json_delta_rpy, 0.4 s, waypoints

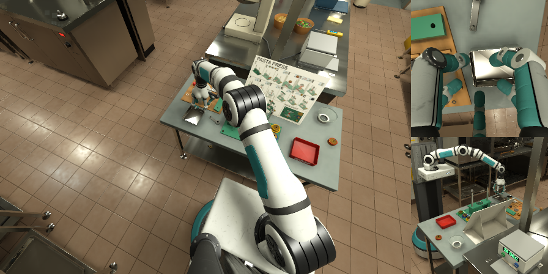R 577 495 124, 0 0 -100, -46 89 0, 56, tips 0 -36 147, 34 -11 147, 21 29 146, -21 29 147, -34 -11 147. Base. Camera 2 217 889, 43 19 -88, 41 -91 0

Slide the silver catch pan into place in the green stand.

{"arm": {"position": {"x": -33.4, "y": 24.6, "z": -63.4}, "rotation": {"roll": 0.4, "pitch": -0.1, "yaw": 5.1}, "index": {"index_x": -0.1, "index_y": -0.1, "index_z": 0.1}, "middle": {"middle_x": 0.1, "middle_y": 0.1, "middle_z": -0.1}, "ring": {"ring_x": 0.0, "ring_y": 0.1, "ring_z": -0.1}, "little": {"little_x": 0.2, "little_y": 0.2, "little_z": 0.0}}, "base": {"forward": 0.1, "left": 0.1, "turn_left": 0.0}}
